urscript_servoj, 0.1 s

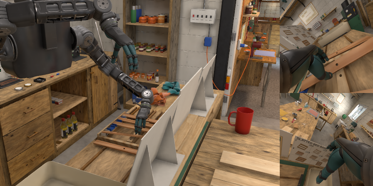R joints 121 17 -100 84 -95 77 -111, 592 9 590, 0 0 -100, 100 0 0, 96, tips 15 -12 123, 21 106 124, 4 106 125, -13 107 122. L joints -19 45 0 91 105 -56 -89, 387 343 90, 15 -29 -94, -45 83 -33, 43, tips 15 -18 125, 24 -76 125, 7 -76 125, -10 -40 66. Torso joints 604. Base. Camera 1317 -745 866, -61 71 -35, 76 65 2
servoj([2.1098, 0.2936, -1.7521, 1.4711, -1.6535, 1.3501, -1.9457]) # right
rq_move(0) # right
set_thumb([0.015, -0.012, 0.123]) # right
set_index([0.021, 0.106, 0.124]) # right
set_middle([0.004, 0.106, 0.125]) # right
set_ring([-0.013, 0.107, 0.122]) # right
servoj([-0.3248, 0.7770, 0.0022, 1.5895, 1.8320, -0.9833, -1.5569]) # left
rq_move(140) # left
set_thumb([0.015, -0.018, 0.125]) # left
set_index([0.024, -0.076, 0.125]) # left
set_middle([0.007, -0.076, 0.125]) # left
set_ring([-0.010, -0.040, 0.066]) # left
set_torso([0.604])
set_base([0.000, 0.000, 0.0000])

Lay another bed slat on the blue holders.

servoj([-0.3197, 0.7650, 0.0028, 1.5728, 1.8426, -0.9914, -1.5780]) # left
set_thumb([0.015, -0.017, 0.124]) # left
set_base([0.000, 0.000, -0.0001])
